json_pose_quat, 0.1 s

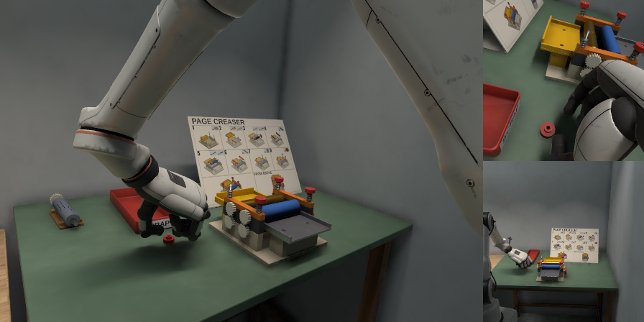R 672 89 28, 34 0 -94, -1 -100 0, 20, tips 24 38 155, 24 96 156, 8 62 105, -14 57 94, -31 55 84. Base. Camera 56 250 335, 87 -45 -20, -44 -89 8
{"arm": {"position": [0.672, 0.089, 0.028], "rotation": [0.001, 0.985, -0.005, 0.173], "gripper": 0.020, "thumb": [0.024, 0.038, 0.155], "index": [0.024, 0.096, 0.156], "middle": [0.008, 0.062, 0.105], "ring": [-0.014, 0.057, 0.094], "little": [-0.031, 0.055, 0.084]}, "base": [0.000, 0.000, 0.000]}

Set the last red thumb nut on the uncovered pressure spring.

{"arm": {"position": [0.684, 0.090, 0.014], "rotation": [0.001, 0.985, 0.000, 0.172], "thumb": [0.024, 0.037, 0.155], "little": [-0.030, 0.055, 0.084]}}
